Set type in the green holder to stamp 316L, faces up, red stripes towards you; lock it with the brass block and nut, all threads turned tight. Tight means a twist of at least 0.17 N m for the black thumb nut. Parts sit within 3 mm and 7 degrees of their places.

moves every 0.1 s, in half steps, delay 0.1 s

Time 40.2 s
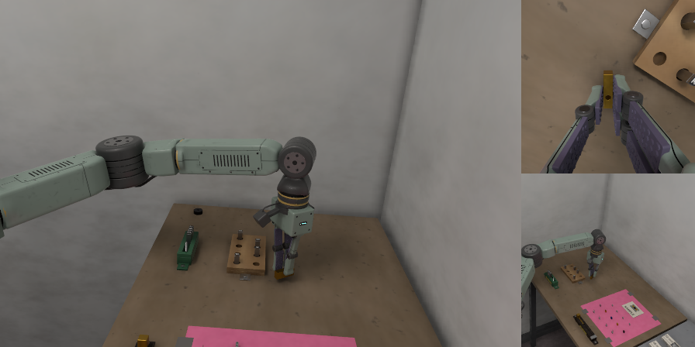C521 R524626451500600500450500586011e436579462

R494436500500486500500
R486456504500470500500
R474480508500444500500
R464492512500424500500
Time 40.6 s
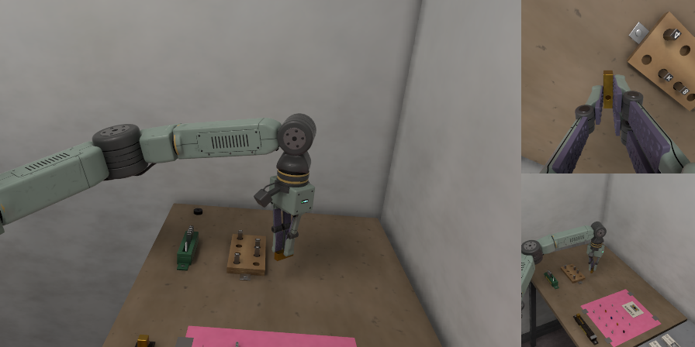C521 R523615451500600500437500578011e435573461

R458498512500412500500
R456500512500410500500
R456500510500408500500
R458500510498408502500
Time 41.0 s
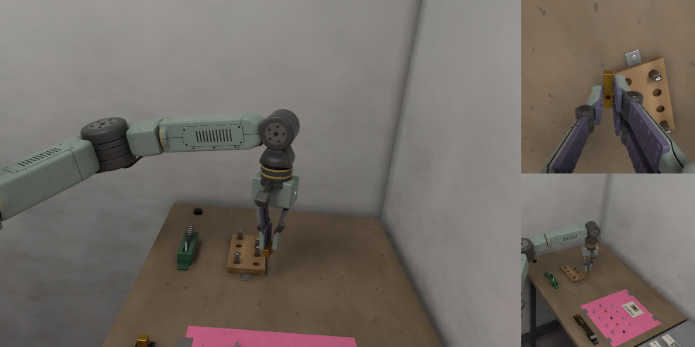C521 R514615454501600501404500527011e427571467

R458500512498408500500e462500522
R458500512500408500500
R456500512500408500500
R456498512500408500500
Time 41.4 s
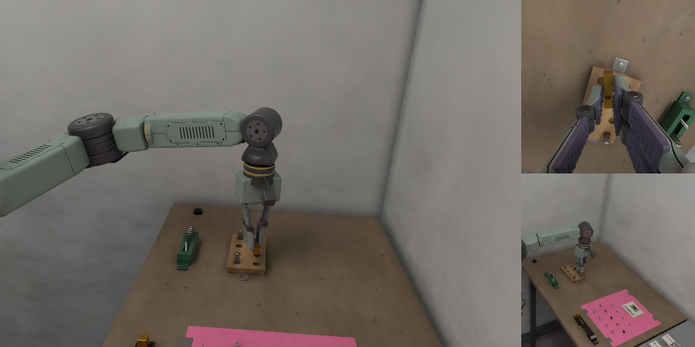C521 R505615456500600501407501463011e419571472

R456500512500408500500
R458500512498408500500
R458500512498408500500
R458500512500408500500
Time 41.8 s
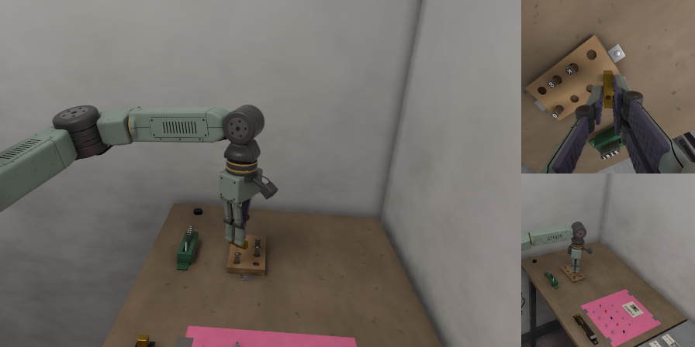C521 R495615459501600500456500410011e407568476

R456498512500406500500
R456498510500408500500
R458500512498408500500
R458500512498408500500
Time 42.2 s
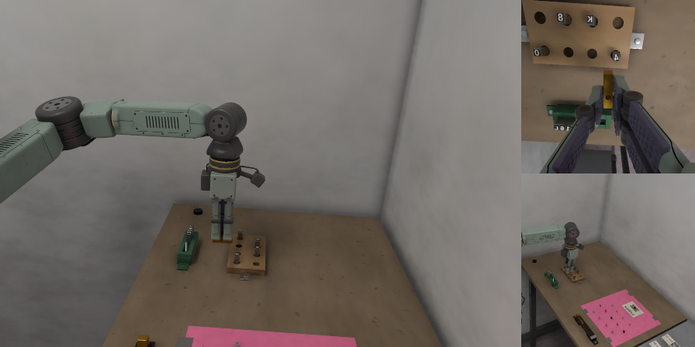C521 R488615461501600501512501401011e400565477

R456500512500406502500
R458498510500410502500
R458498512500408500500
R456500512500408500500e452482501
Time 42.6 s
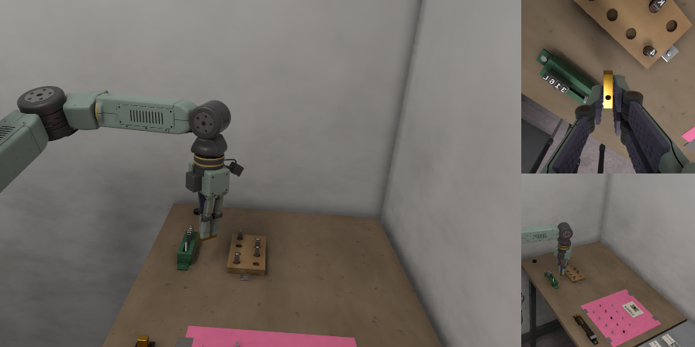C521 R478615464500600500575500434011e389559478

R456500512500408500500e456494502
R460500510500414500500e462510506
R470504508500432500500e470510504
R480508506500456500500
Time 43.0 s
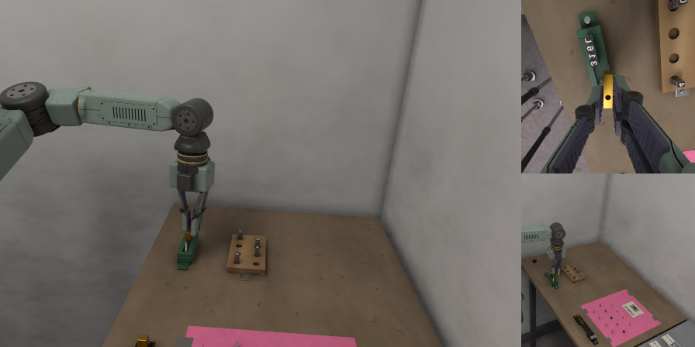C521 R470615466500600500599500483011e382559478

R490510504500476500500
R496510502
hold
hold
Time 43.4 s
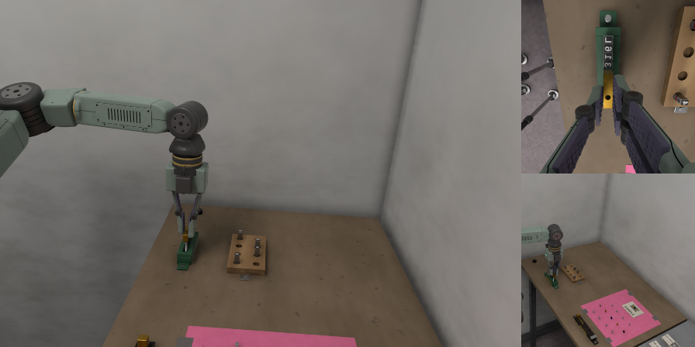C521 R468617467500600500600500498011e379559479

hold
R500506500
R500512500
R500514500
R500510500
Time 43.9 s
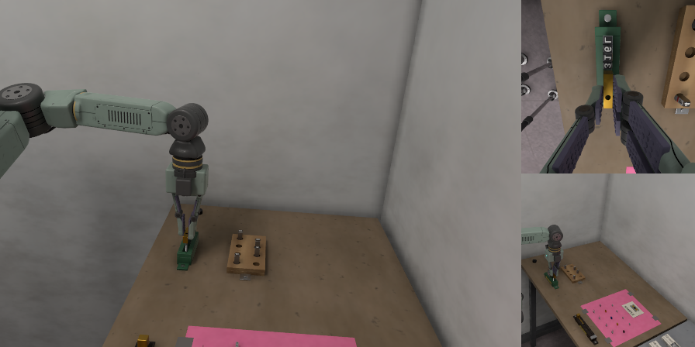C521 R468619467500600500600500498011e379560479

R500510500
R500514500
R500516500
R500514500
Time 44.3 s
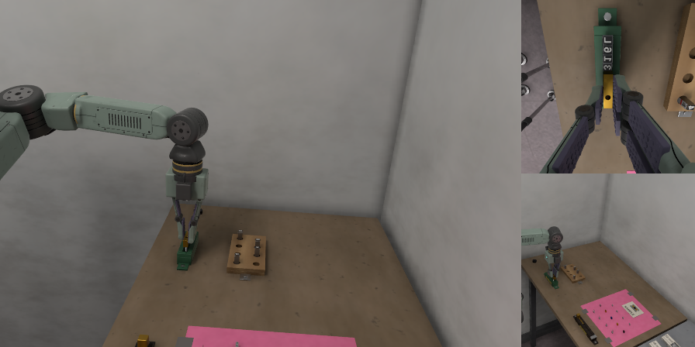C521 R468621467500600500600500498011e379561479

R500514500
R500514500
R500512500
R500510500
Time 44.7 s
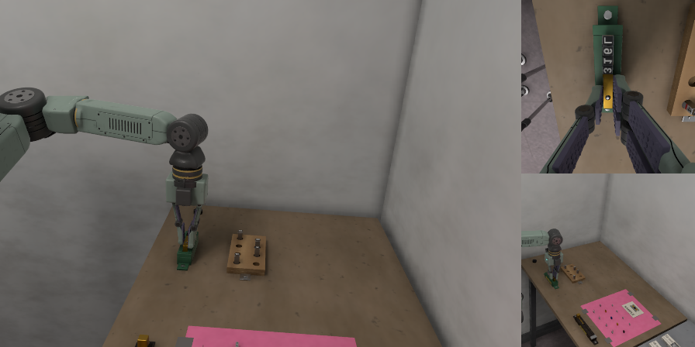C521 R468624467500600500600500498011e379563480

hold
hold
hold
R500500500500500500513
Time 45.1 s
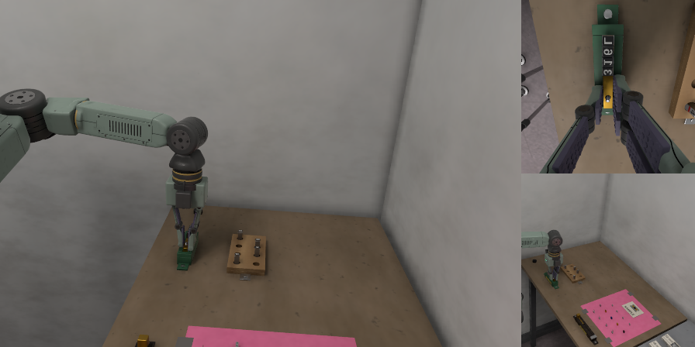C521 R468625467500600500600500498011e379563480

hold
hold
hold
hold
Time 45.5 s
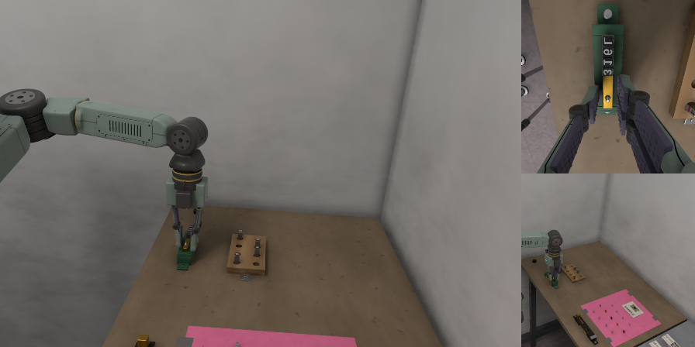C521 R468625467500600500600500498024e379563480

hold
R500496500
R500486500
R500468510500492500500
R500452528500478500500
